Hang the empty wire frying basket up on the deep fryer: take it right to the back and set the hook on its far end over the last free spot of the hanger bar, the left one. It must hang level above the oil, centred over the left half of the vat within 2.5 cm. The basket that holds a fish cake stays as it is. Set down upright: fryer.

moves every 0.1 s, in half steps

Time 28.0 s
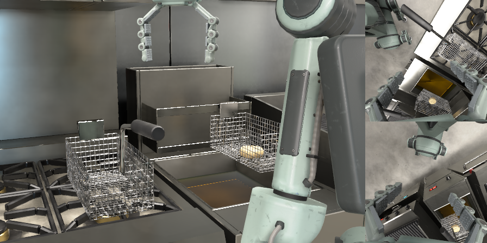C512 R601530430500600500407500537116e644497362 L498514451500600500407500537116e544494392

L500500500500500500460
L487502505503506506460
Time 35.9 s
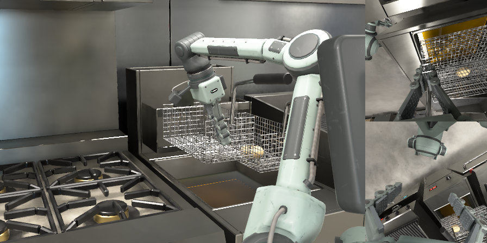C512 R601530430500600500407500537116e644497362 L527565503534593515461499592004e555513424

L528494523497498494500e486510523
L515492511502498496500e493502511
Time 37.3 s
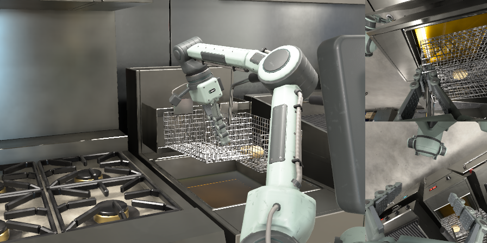C512 R601530430500600500407500537116e644497362 L527568513536593509461507592004e547519434

L500520498
L500524496508498503500e513496495
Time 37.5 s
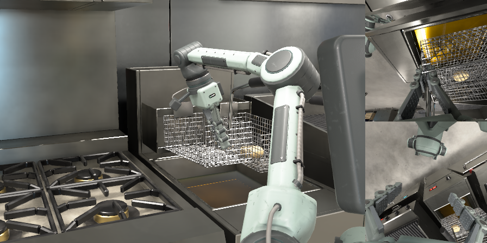C512 R601530430500600500407500537116e644497362 L527571513536593509461506592004e548520434

L500530500512498503500e519496494
L500530502516500505500e523496494
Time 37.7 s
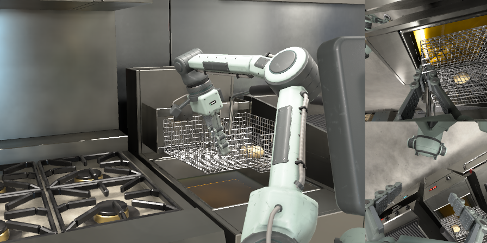C512 R601530430500600500407500537116e644497362 L527575514535593512460503592004e550520434

L498526502516500505500e523496494
L498518502514500505500e518498496
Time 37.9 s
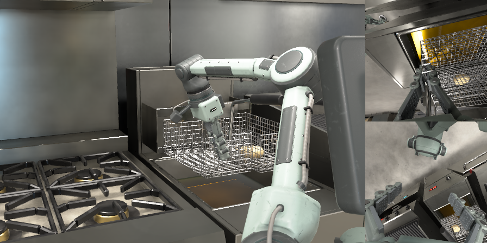C512 R601530430500600500407500537116e644497362 L527579514534593515460499592004e552520433

L498508502e510496497
Le502498498
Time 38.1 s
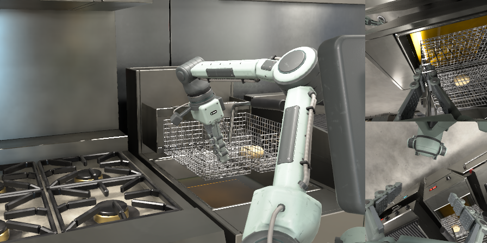C512 R602530430500600500407500537116e644497362 L527580514534593516460498592004e553520433

hold
hold
L500500502500500500528
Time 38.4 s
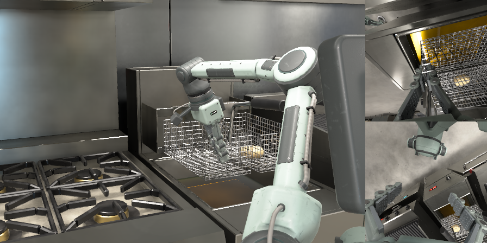C512 R601530430500600500407500537116e644497362 L527580514533593516460498592004e553520432

hold
L500500502
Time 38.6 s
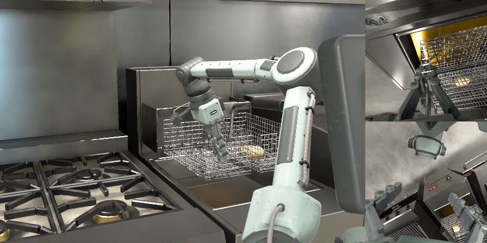C512 R601530430500600500407500537116e644497362 L527580514534593515461499592003e553520433

hold
hold
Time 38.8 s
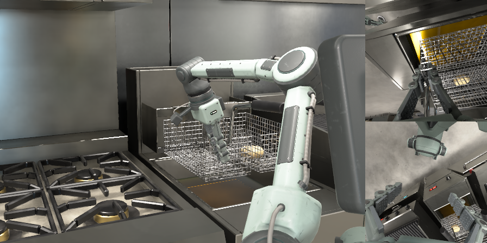C512 R602530430500600500407500537116e644497362 L527579514534593516461498592013e553520433

hold
hold
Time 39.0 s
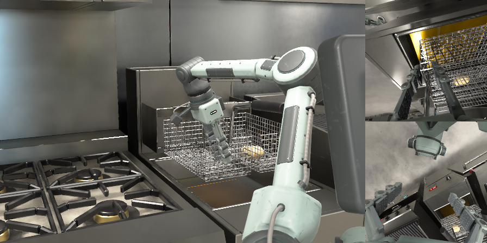C512 R601530430500600500407500537116e644497362 L527579514533593516461498592034e553520433

hold
L496490498
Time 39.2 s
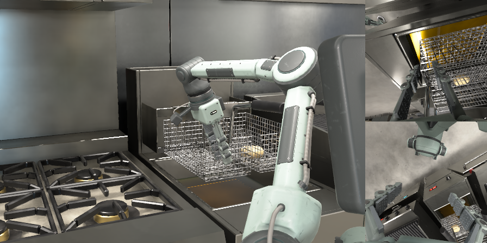C512 R601530430500600500407500537116e644497362 L527580514533593516460498592034e553520433

L490472495
L481448490
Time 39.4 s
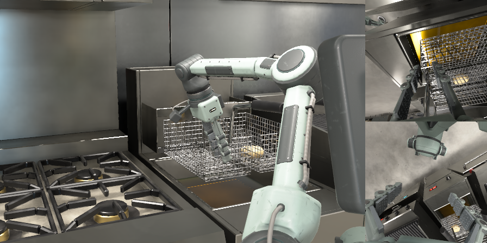C512 R602530430500600500407500537116e644497362 L526577513534593516460498592034e552519432

L473428487
L470420481
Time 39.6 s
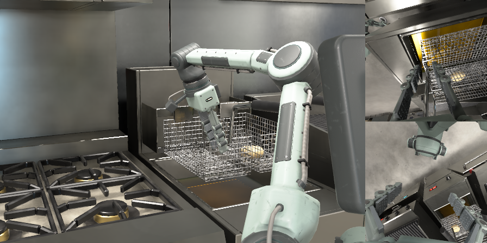C512 R602530430500600500407500537116e644497362 L523569512533593516460498592034e550517431

L470414477
L470414473e466470479
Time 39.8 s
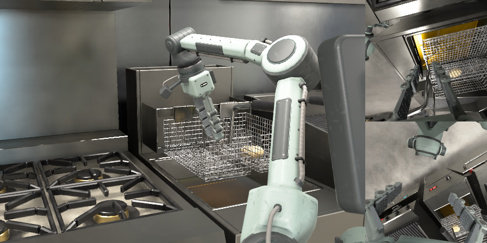C512 R602530430500600500407500537116e644497362 L520559510533593516460498592034e546514429

L469414469e464470477
L469414467500500500500e464476479
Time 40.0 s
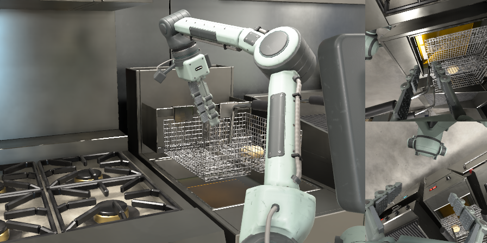C512 R601530430500600500407500537116e644497362 L517550506533593516460498592034e542511427

L469416465e464480481
L473424467e465482483
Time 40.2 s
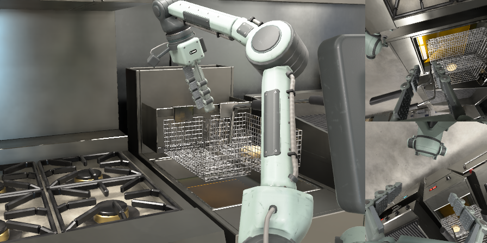C512 R602530430500600500407500537116e644497362 L513540502533593517460498592034e538509425

L479440472e469486485
L486462481
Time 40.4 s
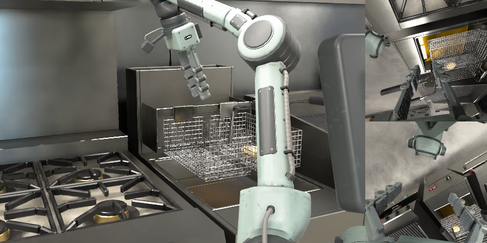C512 R601530430500600500407500537116e644497362 L511533499533593517460498592034e535507423

L495484491
hold
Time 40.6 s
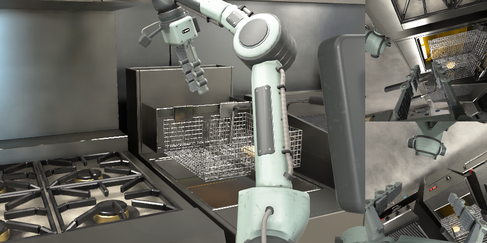C512 R601530430500600500407500537116e644497362 L510531498533593517460498592034e534506422

hold
hold
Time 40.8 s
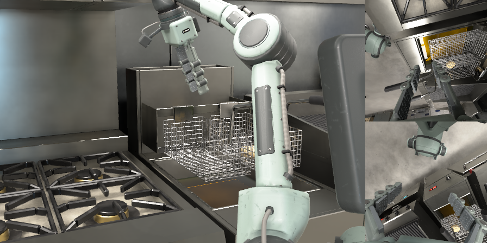C512 R601530430500600500407500537116e644497362 L510531498533593516460498592034e534506422

hold
hold
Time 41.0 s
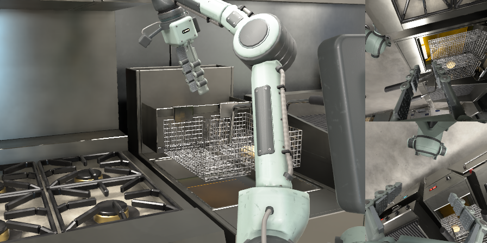C512 R601530430500600500407500537116e644497362 L510531498533593516460498592034e534506422

hold
hold
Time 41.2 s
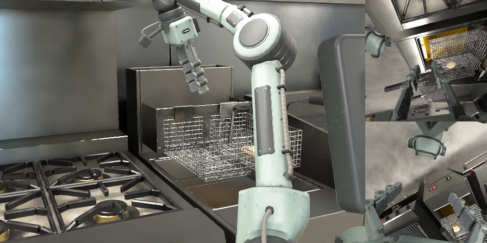C512 R601530430500600500407500537116e644497362 L510531498533593516460498592034e534506422

hold
hold
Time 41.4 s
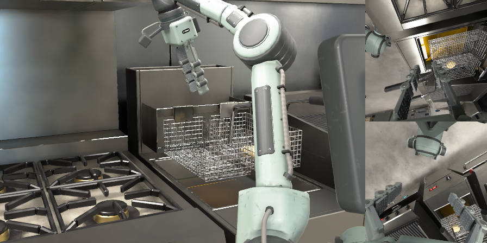C512 R601530430500600500407500537116e644497362 L510531498533593516460498592034e534506422

done
